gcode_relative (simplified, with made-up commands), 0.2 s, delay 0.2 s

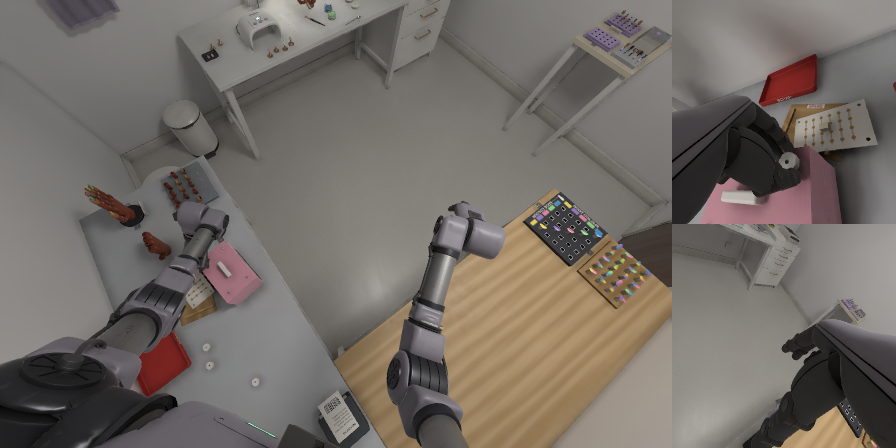R 597 -185 315, 0 0 -100, 100 0 0, 96, tips 15 -12 123, 26 105 124, 5 106 125, -16 106 122, -40 102 103. L 233 535 135, 0 0 -100, 100 4 0, 19, tips 15 -28 125, 22 -63 126, 5 -61 125, -12 -43 55, -28 -40 50. Base. Camera 212 21 1052, 34 14 -93, 38 -93 0

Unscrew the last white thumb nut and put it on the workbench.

T2 G91 G1 X-0.7 Y-0.1 Z0.1 A0.0 B0.0 C-12.9 S31.6
T2 M100 (thumb) -0.2 6.1 -1.0
T2 M100 (index) 1.0 -6.6 -0.9
T2 M100 (middle) 0.0 -8.8 -0.9
T2 M100 (ring) -0.1 2.1 4.1
T2 M100 (little) -0.2 2.1 4.1
